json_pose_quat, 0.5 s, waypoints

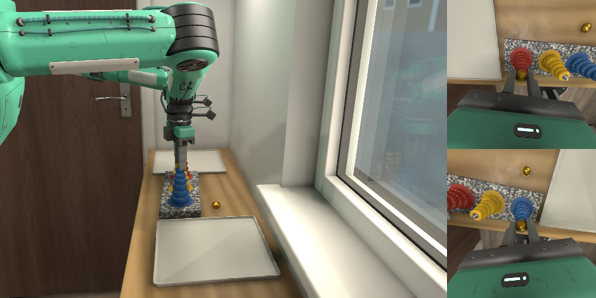R 539 68 149, 0 1 -100, 11 -99 -1, 24. L 587 262 150, 0 0 -100, -34 -94 0, 24. Base. Camera 304 -922 516, 33 89 -30, 94 -34 2
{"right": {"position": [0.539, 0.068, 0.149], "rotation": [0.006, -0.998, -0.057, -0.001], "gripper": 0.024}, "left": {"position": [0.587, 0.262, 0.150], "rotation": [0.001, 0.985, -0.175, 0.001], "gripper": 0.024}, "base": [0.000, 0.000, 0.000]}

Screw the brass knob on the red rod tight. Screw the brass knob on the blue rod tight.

{"right": {"position": [0.538, 0.066, 0.150], "rotation": [0.005, -0.906, -0.424, 0.001], "gripper": 0.038}, "left": {"position": [0.587, 0.259, 0.152], "rotation": [0.001, 0.979, 0.204, 0.000], "gripper": 0.037}, "base": [0.000, 0.000, -0.001]}
